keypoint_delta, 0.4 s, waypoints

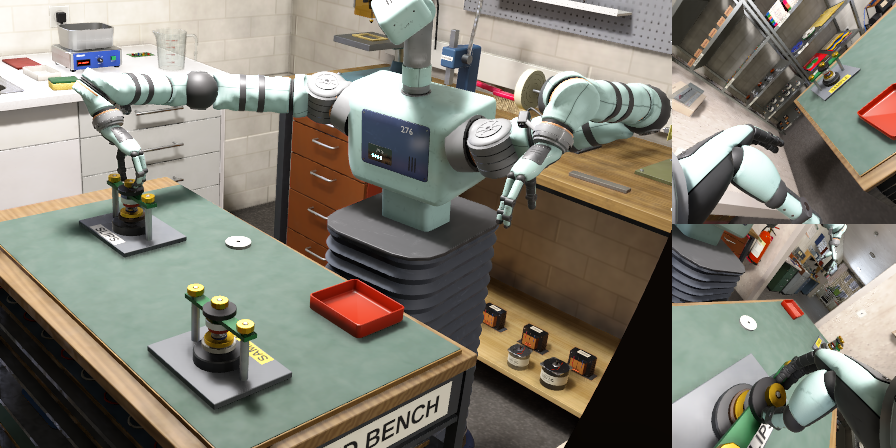R -391 629 1618, 0 100 0, 76 0 -65, 33, tips 13 17 104, 20 62 105, 6 63 106. L 333 485 1225, 0 100 0, 65 0 76, 81, tips 13 10 103, 18 -89 104, 3 -90 105. Camera 767, 3 40 92, 100 -7 0

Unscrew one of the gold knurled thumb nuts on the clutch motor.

R501501500507499513492499487t500499500i500500500m500501500 L500500500
